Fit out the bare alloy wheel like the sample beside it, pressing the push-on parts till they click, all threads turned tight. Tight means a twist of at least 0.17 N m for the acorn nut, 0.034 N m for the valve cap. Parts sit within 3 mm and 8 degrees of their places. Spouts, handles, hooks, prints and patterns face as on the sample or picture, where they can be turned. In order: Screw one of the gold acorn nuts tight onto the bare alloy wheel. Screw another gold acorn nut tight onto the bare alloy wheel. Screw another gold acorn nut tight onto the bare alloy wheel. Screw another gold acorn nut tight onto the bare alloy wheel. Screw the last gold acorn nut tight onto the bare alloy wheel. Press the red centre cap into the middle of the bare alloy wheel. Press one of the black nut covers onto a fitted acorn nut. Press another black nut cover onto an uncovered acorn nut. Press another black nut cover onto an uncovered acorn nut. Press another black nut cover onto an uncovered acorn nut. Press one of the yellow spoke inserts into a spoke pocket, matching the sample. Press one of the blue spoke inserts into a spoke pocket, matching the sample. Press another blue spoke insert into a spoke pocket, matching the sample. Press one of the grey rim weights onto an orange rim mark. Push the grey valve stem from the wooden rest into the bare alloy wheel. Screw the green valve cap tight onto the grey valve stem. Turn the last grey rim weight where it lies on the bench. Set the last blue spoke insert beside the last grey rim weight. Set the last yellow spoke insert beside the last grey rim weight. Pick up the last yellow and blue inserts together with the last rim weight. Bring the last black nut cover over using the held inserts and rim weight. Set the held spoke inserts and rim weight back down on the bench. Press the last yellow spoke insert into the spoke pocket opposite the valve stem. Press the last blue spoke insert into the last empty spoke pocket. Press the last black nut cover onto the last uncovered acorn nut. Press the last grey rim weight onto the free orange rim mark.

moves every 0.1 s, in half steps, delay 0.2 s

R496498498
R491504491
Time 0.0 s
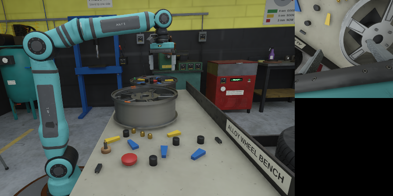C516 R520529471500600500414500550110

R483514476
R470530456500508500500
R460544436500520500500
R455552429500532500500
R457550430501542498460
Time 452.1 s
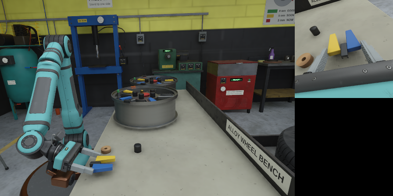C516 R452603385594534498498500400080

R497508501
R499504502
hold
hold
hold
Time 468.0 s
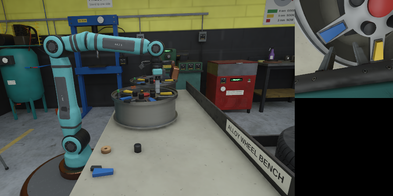C516 R514561485500600500498500600044

R434502376498498499500
R434504376498498499500
R436512377
R438522378497498501500
R439534380
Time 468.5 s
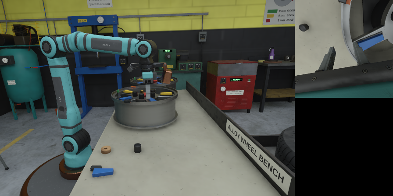C516 R501561459500600501497499600044

R440544383497498501500
R441552386
R440558388500498500500
R441560388
R441560388500498500500
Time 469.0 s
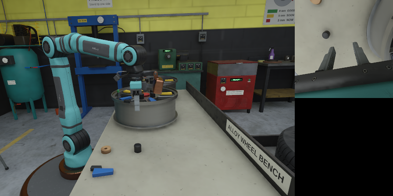C516 R487569432500600500496500600044

R441562388497498501500
R443562389
R443562389497498501500
R443562389
R444560392
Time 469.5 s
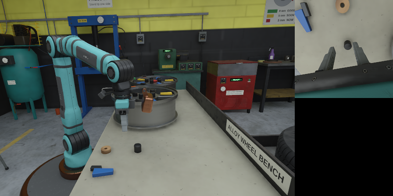C516 R475581409500600500495500600044

R446558397
R451550409
R459542424
R470532443
R479522461
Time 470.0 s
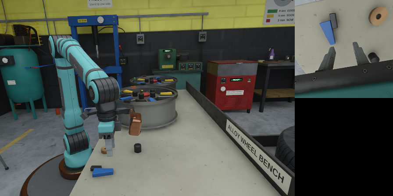C516 R464594388500600500494500600044

R488512479
hold
hold
R497498501500498500500
hold
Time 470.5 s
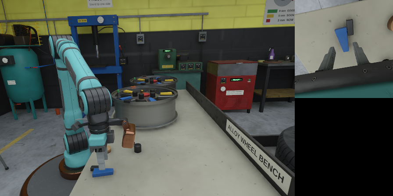C516 R460599379500600500494500600044

hold
hold
R499512502
R499528502
R499540502
R498540499
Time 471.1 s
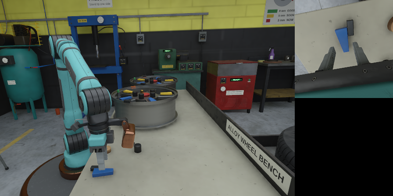C516 R460599379500600500493500600044

R498530499
R497520501
hold
R499502502
hold
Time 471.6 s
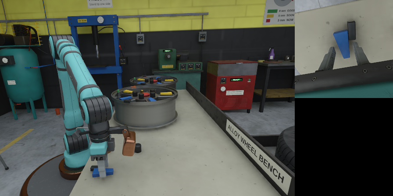C516 R460606379500600500493500600044

R500500500500502500460
R500498500500502500460
R497498501500500500462
R497498501
hold
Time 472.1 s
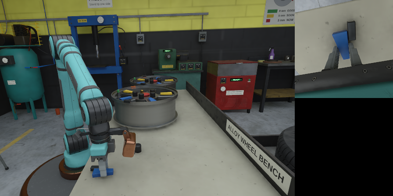C516 R460607379500600500494500600025

hold
hold
hold
R499498502
R501498503
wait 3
R498478504
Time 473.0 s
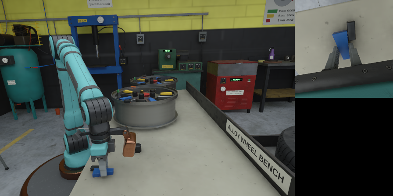C516 R460607379500600500493500600024

R500456509
R506426528500504500500
R514410554500508500500
R522408582500514500500
R527414603500522500500
R530424615500534500500
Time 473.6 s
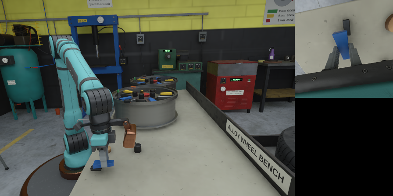C516 R461600382500600500494500600024

R531430622500544500500
R532432625501550498500
R532434625501552498500
R533434623503552499500
R533434623503554499500
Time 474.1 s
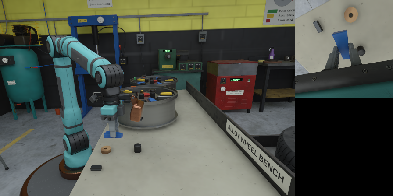C516 R467583404499600499516501599024

R533434623503554499500
R533434623501554498500
R533432623500554500500
R533434623500554500500
R532438625503554499500
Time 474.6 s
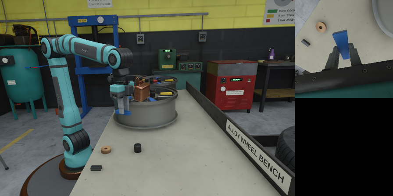C516 R474570429500600500552501586024

R533444628503554499500
R534454630503554499500
R535464633502554501500
R538476635503554499500
R537484637503554499500
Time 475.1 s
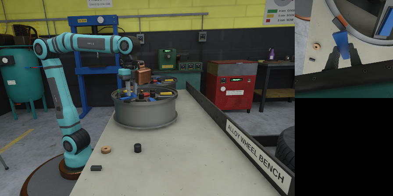C516 R482556458500600499583501556024

R539492638501554498500
R536498638501554498500
R538500639502554501500
R538500639503552499500
R539502638503550499500
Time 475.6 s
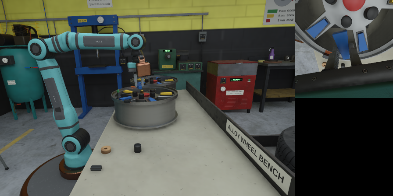C516 R490553487500600499598500520024

R539504638503546499500
R537512637502542501500
R537522637502536501500
R535536631502528501500
R534548622503522499500
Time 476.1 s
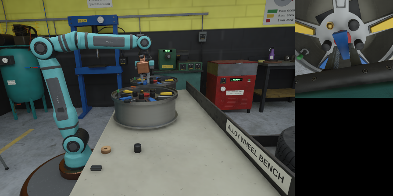C516 R497553513500600499599500488024

R526558600503514499500
R519562574
R511554546503504499500
R506542523
R500524509
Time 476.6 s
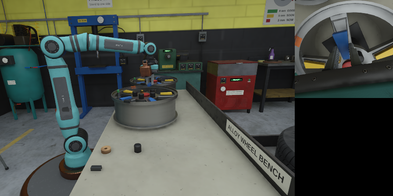C516 R504563539500600499595500470024

R499512502500500500500
hold
hold
hold
hold
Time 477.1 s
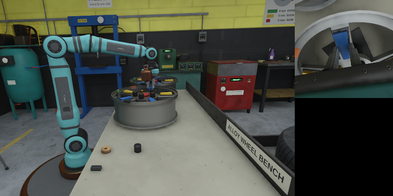C516 R505569542500600500595500469024

hold
hold
R496496498
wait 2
R496498498
R496502498
R496504498
R498508499
R498510499
R498512499
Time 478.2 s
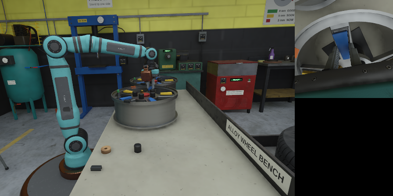C516 R505570542500600500595500469024

R496510498
hold
hold
R497508501
R498514499
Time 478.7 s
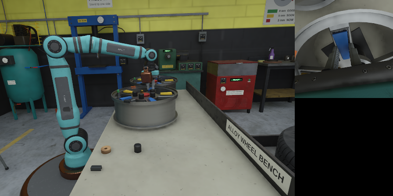C516 R505572542500600500595500469024

R498520499
R496524498
R496526498
hold
hold
R496512498
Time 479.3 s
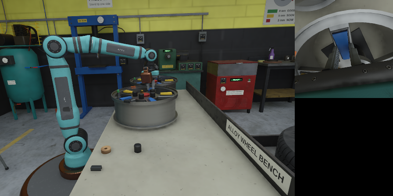C516 R505572542501600501595500469024

R496500498
R496496498
R496494498
hold
hold
R496492498500500500512
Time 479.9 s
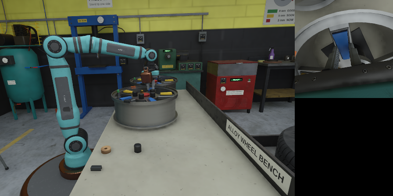C516 R505572542500600500595500469024

hold
hold
hold
hold
hold
R495484487
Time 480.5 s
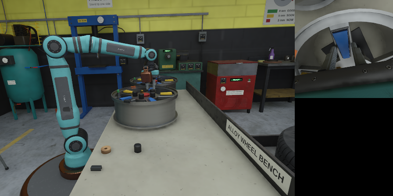C516 R505571542500600500595500469036

R495470471
R490450444
R486438420
R483434398
R482440384500500500513
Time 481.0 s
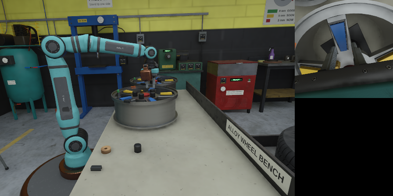C516 R505568538500600500595500469036

R482456375
R480472369
R480486365
R479494362
R479496362
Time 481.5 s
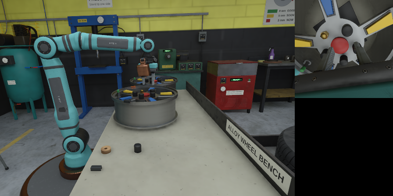C516 R501557512500600501595500469049

R479498362
R479500362
R479500362
R479502362
R481504363
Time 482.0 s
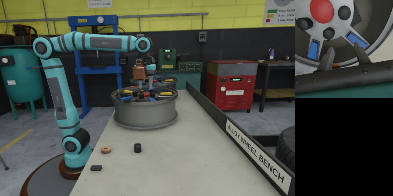C516 R497556484500600501595500469049

R481514363
R482528366
R481546372
R482564379
R482578388
